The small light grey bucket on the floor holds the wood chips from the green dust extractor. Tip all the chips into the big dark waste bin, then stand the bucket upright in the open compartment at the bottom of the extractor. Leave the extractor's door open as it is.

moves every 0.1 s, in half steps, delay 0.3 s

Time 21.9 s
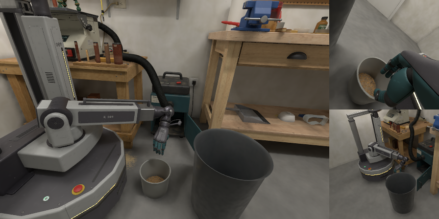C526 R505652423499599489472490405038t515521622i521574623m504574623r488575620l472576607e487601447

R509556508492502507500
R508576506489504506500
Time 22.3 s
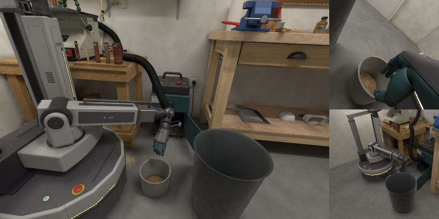C526 R505657424497599487472487405038t515521622i521574623m504574623r488575620l472576607e487604447

R499576492
R502564493500502500500
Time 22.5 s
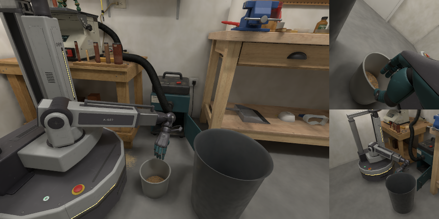C526 R506665424495598483471482406038t515521622i521574623m504574623r488575620l472576607e490612450

R503552495502504499500
R501542496502504499500
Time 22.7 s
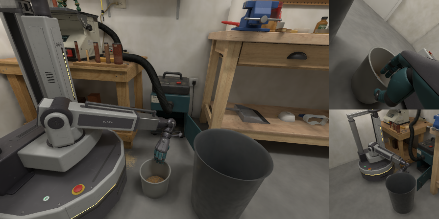C526 R506674423493598481470480407038t515521622i521574623m504574623r488575620l472576607e492621450

R499532496
R502518499500502500500
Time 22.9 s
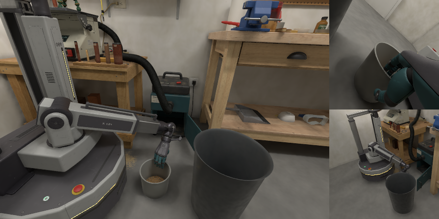C526 R506681422493598481469480407038t515521622i521574623m504574623r488575620l472576607e493627450

hold
R500500500
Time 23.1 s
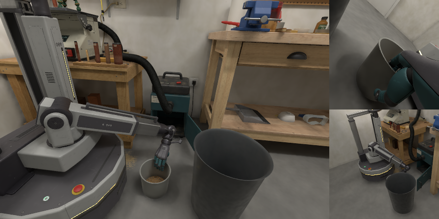C526 R506685422493598482467481407038t515521622i521574623m504574623r488575620l472576607e493631449

hold
Rt500502500i500497500m500498500r500497500l500498500
